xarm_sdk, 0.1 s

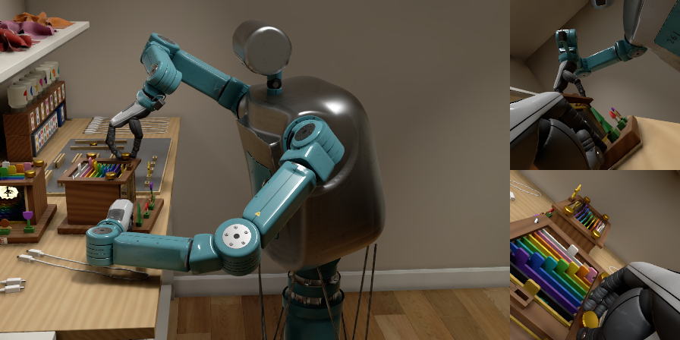R 485 -123 154, 0 0 -100, 93 -37 0, 20, tips 14 29 124, 24 64 125, 7 65 125. L 511 67 28, -24 -73 -63, 20 60 -77, 0, tips 21 -44 81, 17 -51 125, 6 -44 75. Base. Camera 705 1598 638, -30 -91 -30, -95 31 1
right.set_servo_cartesian([484.6, -123.3, 154.1, -179.9, 0.0, 68.4])
right.set_gripper_position(181)
right.move_thumb(13.9, 29.2, 124.3)
right.move_index(24.4, 63.9, 125.0)
right.move_middle(6.6, 65.4, 125.2)
left.set_servo_cartesian([511.3, 67.0, 28.0, -129.4, 0.0, 161.9])
left.set_gripper_position(0)
left.move_thumb(20.9, -44.3, 80.6)
left.move_index(16.6, -51.1, 125.4)
left.move_middle(6.1, -43.5, 74.6)
base.move(0.0, 0.0, 0.0)

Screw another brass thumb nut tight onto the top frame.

right.set_servo_cartesian([484.9, -124.6, 153.6, -179.9, -0.1, 95.9])
right.set_gripper_position(215)
right.move_thumb(13.6, 27.5, 124.2)
right.move_index(24.5, 65.9, 124.9)
right.move_middle(6.6, 66.9, 125.1)
left.set_servo_cartesian([511.3, 66.1, 25.8, -129.7, -0.1, 161.9])
left.move_thumb(21.4, -44.1, 80.6)
left.move_index(16.6, -51.2, 124.4)
left.move_middle(6.1, -43.6, 74.6)
base.move(0.1, 0.0, 0.0)
